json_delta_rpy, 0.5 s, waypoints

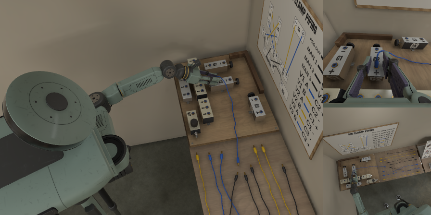R 831 266 97, 82 -30 -48, -32 -95 4, 30. Base. Camera 244 -646 1326, 19 58 -80, 88 -45 -12

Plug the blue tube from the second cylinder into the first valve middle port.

{"arm": {"position": {"x": -31.5, "y": -7.0, "z": 34.9}, "rotation": {"roll": -0.1, "pitch": 0.1, "yaw": -0.1}}, "base": {"forward": -0.1, "left": -0.5, "turn_left": 0.0}}
